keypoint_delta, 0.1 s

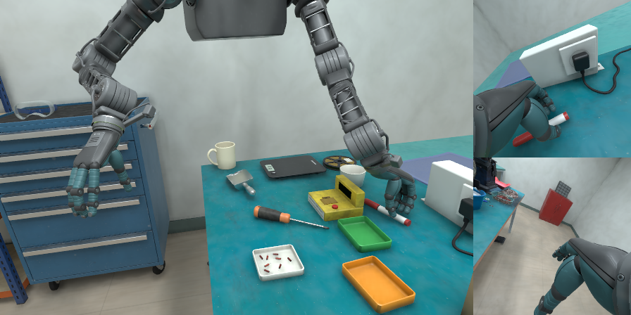R -277 267 515, 7 99 -11, -26 -9 -96, 96, tips 15 -12 123, 21 106 124, 4 106 125, -13 107 122. L 393 415 636, 3 98 -17, -90 -5 -44, 30, tips 15 -25 124, 21 -70 125, 4 -71 125, -12 -71 122. Base. Camera 1196, -2 35 93, 100 6 0

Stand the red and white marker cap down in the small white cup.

R500500500 L500506500500500500500500500t500502500i500500501m500501500r500500500 B500500500
